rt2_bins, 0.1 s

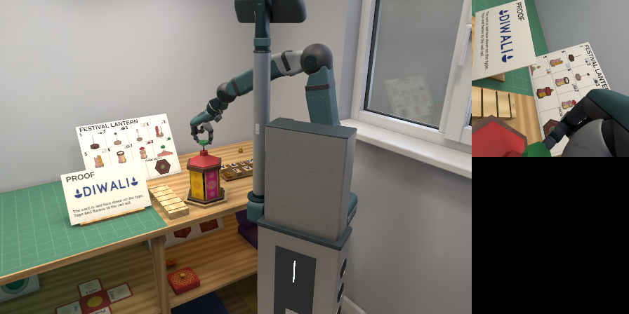R 65 505 254, 20 8 -98, -24 97 3, 24, tips 15 15 124, 15 64 125, 7 44 64. Base. Camera -1044 -347 729, 79 49 -37, 53 -85 -1

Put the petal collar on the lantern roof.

0 128 128 127 128 128 128 230 128 128 128 128 128 128 128 128 128 128 128 128
